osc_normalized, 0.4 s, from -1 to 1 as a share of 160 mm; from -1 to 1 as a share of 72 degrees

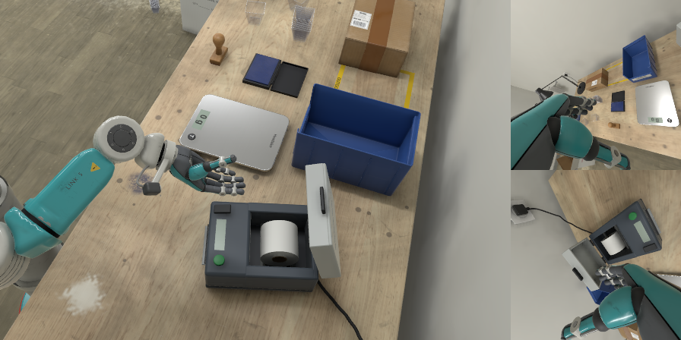R 422 -366 292, 87 -46 18, 15 -9 -98, 63, tips 10 -8 81, 14 69 82, 2 69 82, -8 70 80, -19 69 68. L 416 -33 440, 0 0 -100, -100 0 0, 63, tips 10 8 81, 14 -69 82, 3 -70 83, -8 -70 80, -19 -69 68. Camera 266 -670 810, 30 48 -83, 89 -45 6

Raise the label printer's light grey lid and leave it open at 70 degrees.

done
